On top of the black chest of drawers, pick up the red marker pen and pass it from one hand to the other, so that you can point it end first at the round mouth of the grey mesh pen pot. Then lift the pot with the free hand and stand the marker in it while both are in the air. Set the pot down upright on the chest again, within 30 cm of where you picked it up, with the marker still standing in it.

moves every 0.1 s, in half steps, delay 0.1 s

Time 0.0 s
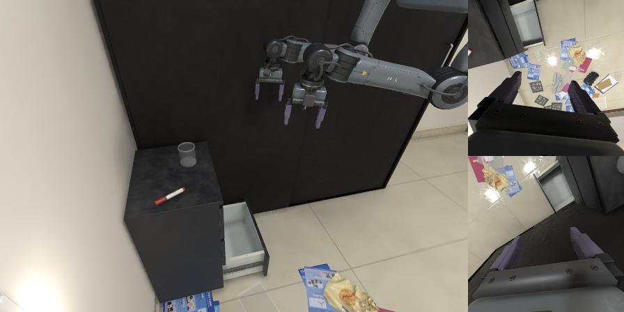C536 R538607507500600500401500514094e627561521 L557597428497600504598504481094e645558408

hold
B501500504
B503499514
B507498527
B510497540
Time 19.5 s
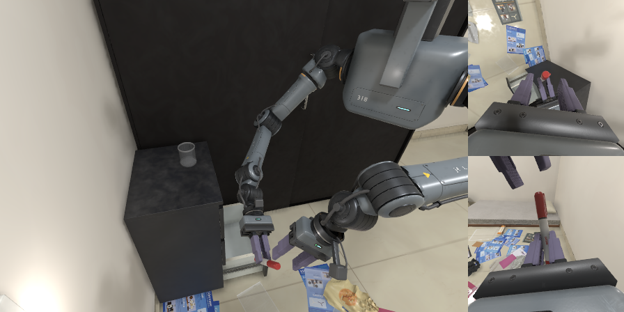C536 R520659339514525404405476480015e535622475 L529637328451587504415451517050e635574342

B500500499
B500501494
B500502483
B501503470
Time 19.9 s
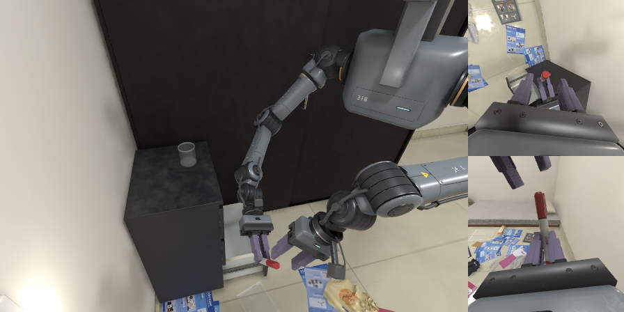C536 R519659340513525404405476481015e535622476 L529638329451587504415451518050e635574342

B501504459
B502505449
B502507441
B502508434
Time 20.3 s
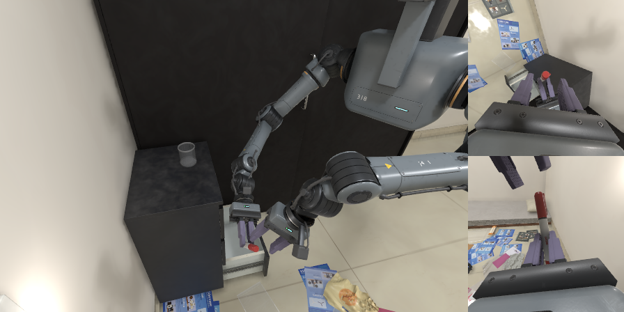C536 R506659355501525403403476492015e539622488 L514638342451587510418451528050e621574342

B502508429
B503507426
B503508425
R500500500 B502508426
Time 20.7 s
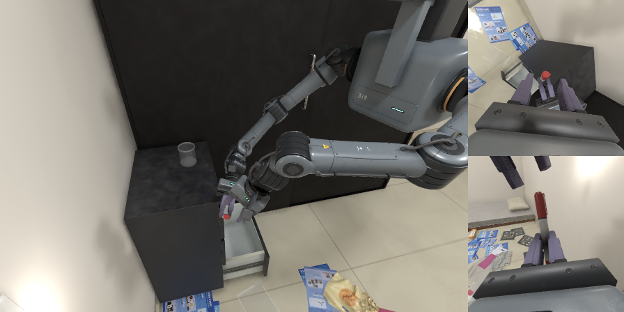C536 R489659384481525405404476513015e549622507 L494638370455587520426451545050e598574347

B502507430
B502507435
B502506441
B502505450
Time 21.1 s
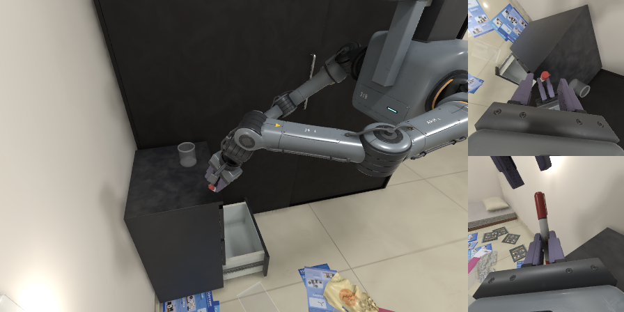C536 R478659417460525412409476534015e563622524 L480638402461587530437451560050e576574357

B501504461
B501504471
B501502483
hold
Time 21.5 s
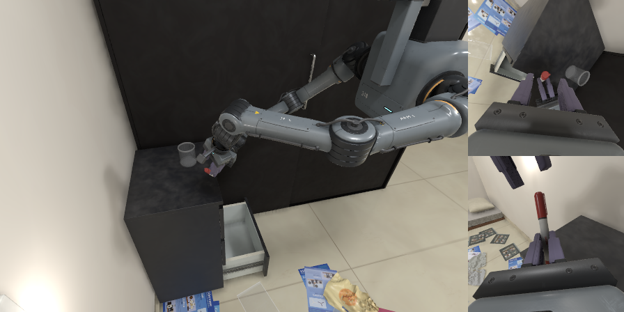C536 R474659438449525417414476545015e573622532 L475638423465587535445451568050e565574365

hold
hold
hold
hold
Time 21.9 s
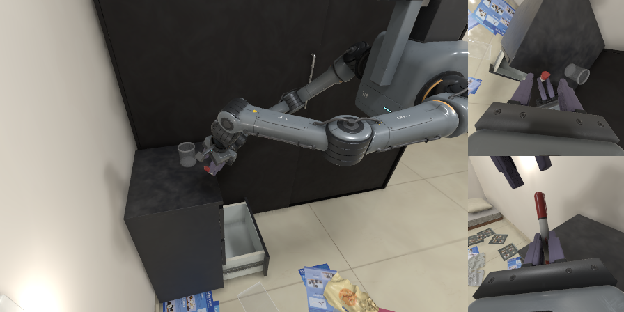C536 R474659439448525418415476546015e574622533 L474638424465587535446451568050e564574366

L494516506
L489534513
L487542517
L487538515
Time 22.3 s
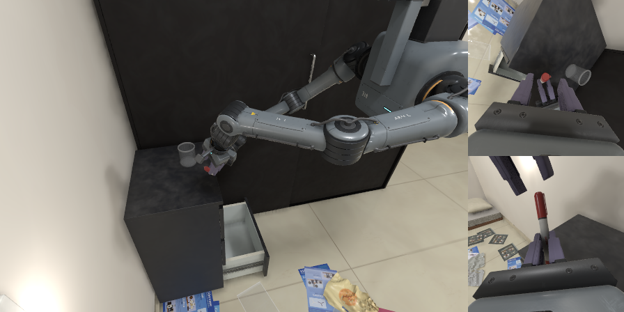C536 R474659439448525418415476546015e574622533 L473641425465587535446451568050e563575369

L487532511
L490524508
L496514506
hold
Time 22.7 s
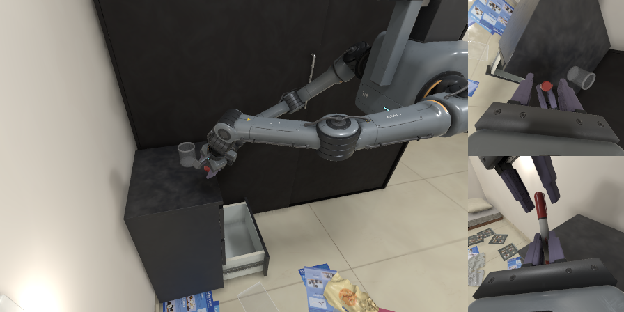C536 R474659439448525418415476546015e574622533 L470648428465587535446451568050e562578376

hold
hold
L500498500500500500460
L500498500500500500460
L500500500500500500460
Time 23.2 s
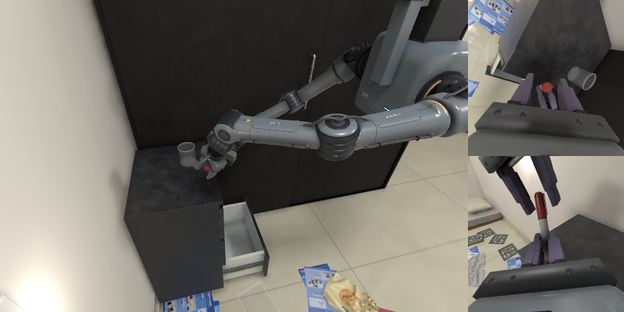C536 R474659439448525418415476546015e574622533 L470649428465587535446451568050e562578376

hold
L500500500500500500462
hold
hold
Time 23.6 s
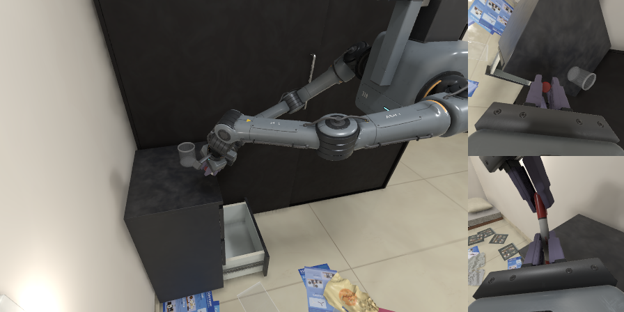C536 R474660439449525418415476546015e574622533 L470649428465587535446451568019e562578376

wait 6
R498500500500500500540
R498500500500500500540
R500500502498502500540
R500500502498502500540
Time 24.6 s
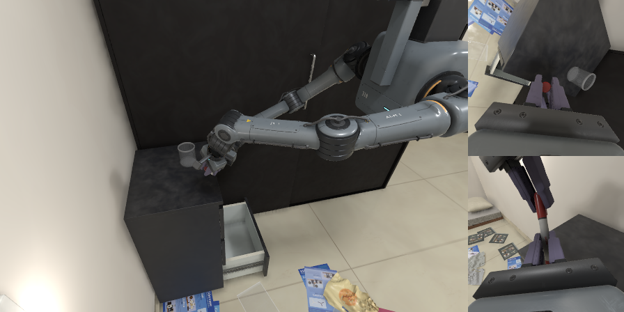C536 R474660439449525418414475545015e573621533 L470649428465587535446450568019e562578376

R502500500500500500540
R500500498500500500540
R500500498500500500540
hold
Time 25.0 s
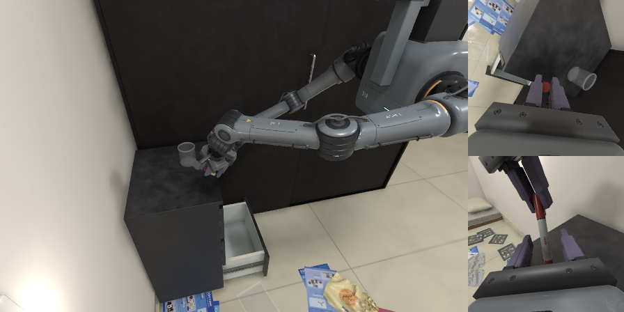C536 R474659439448524418415475546055e574622533 L470649428465587535446451568019e562578376

hold
hold
hold
hold
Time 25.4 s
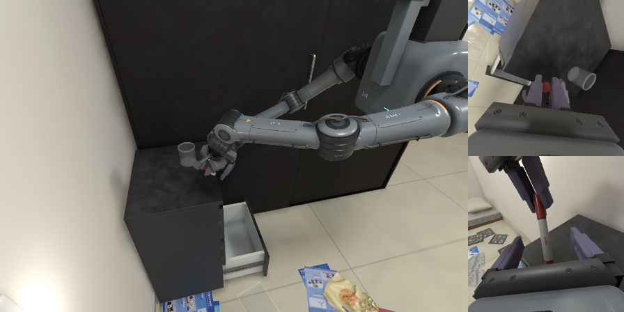C536 R474659439448524418415475546094e574622533 L470649428465587535446451568019e562578376

R507498510 L498490492
R518492529 L495472476
R519490551500506496500 L492452468496506504500
R508492570500516494500 L493438472492516508500
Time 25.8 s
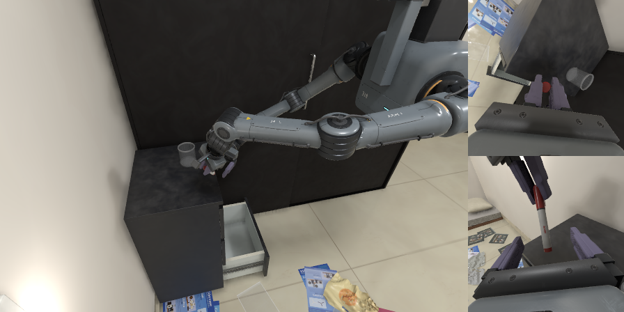C536 R476658443448525418415476547094e575622536 L470645425465587535447451569019e562576375

R494496574498524492500 L495438486491526510500
R480500573495528490500 L498448502489530513500
R471504568495532488500 L501458514487530513500
R469504568495534490500 L503462516487530513500
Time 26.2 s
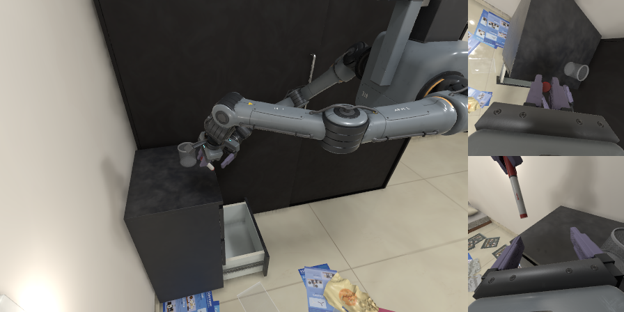C536 R474658459435528429424483563094e583623546 L469632423464586535466453581019e562569371

R472504570493532490500 L503460518487532515500
R474504569493532490500e522514505 L503462516487532515500
R472504570494534492500 L501460516487530515500
R471506568494534494500 L501460516487530515500
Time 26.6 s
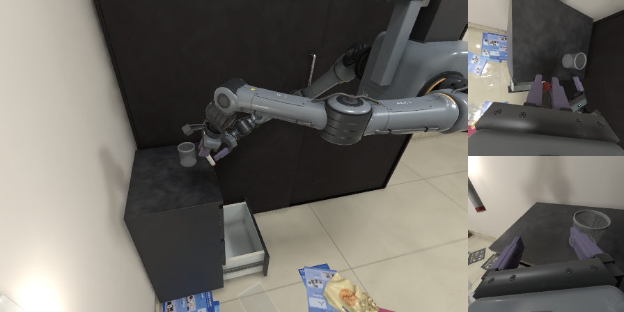C536 R468659475421530446441491580094e588625548 L469624427463586535492460591019e562563371

R473504567494532494500 L501462516487530513500
R475504565494530496500 L501462516487530513500
R471506556494528496500 L501466514489526513500
R464510540494524498500 L503472512491522510500
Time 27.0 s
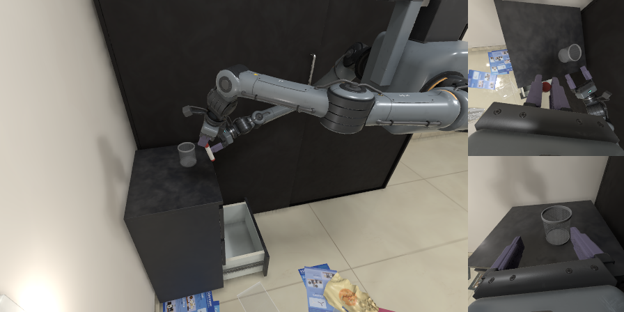C536 R462660490412531465462497592094e590627548 L469615430462586535517470594019e562557372

R461510520496516500500 L500476508490518508500
R462510504 L500482506492514506500
R474506497500502500500 L500488506496510504500
R490504497
